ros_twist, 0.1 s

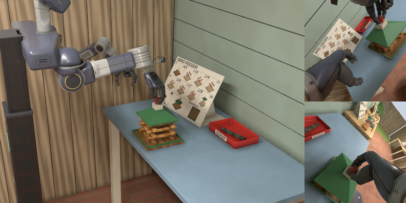R 535 -80 215, 0 0 -100, 17 -99 1, 18, tips 15 30 124, 24 62 125, 6 64 126, -10 43 56, -22 42 51. L 456 163 226, 0 0 -100, -94 35 0, 60, tips 15 -9 124, 24 -84 126, 6 -85 126, -10 -40 66, -21 -39 59. Base. Camera -254 -1771 1021, 38 84 -40, 91 -41 1

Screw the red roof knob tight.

right_twist: {linear: {x: 0.000, y: 0.000, z: 0.000}, angular: {x: 0.00, y: 0.00, z: 0.00}}
right_gripper: {position: 0.019}
right_thumb: {thumb_x: -0.005, thumb_y: -0.046, thumb_z: 0.010}
right_index: {index_x: 0.006, index_y: 0.032, index_z: 0.005}
right_middle: {middle_x: 0.000, middle_y: 0.032, middle_z: 0.007}
right_ring: {ring_x: 0.000, ring_y: 0.000, ring_z: 0.000}
right_little: {little_x: 0.000, little_y: 0.000, little_z: 0.000}
left_twist: {linear: {x: 0.000, y: 0.000, z: 0.000}, angular: {x: 0.00, y: 0.00, z: 0.00}}
left_gripper: {position: 0.060}
left_thumb: {thumb_x: 0.000, thumb_y: 0.000, thumb_z: 0.000}
left_index: {index_x: 0.000, index_y: 0.000, index_z: 0.000}
left_middle: {middle_x: 0.000, middle_y: 0.000, middle_z: 0.000}
left_ring: {ring_x: 0.000, ring_y: 0.000, ring_z: 0.000}
left_little: {little_x: 0.000, little_y: 0.000, little_z: 0.000}
cmd_vel: {linear: {x: 0.000, y: 0.000}, angular: {z: 0.00}}
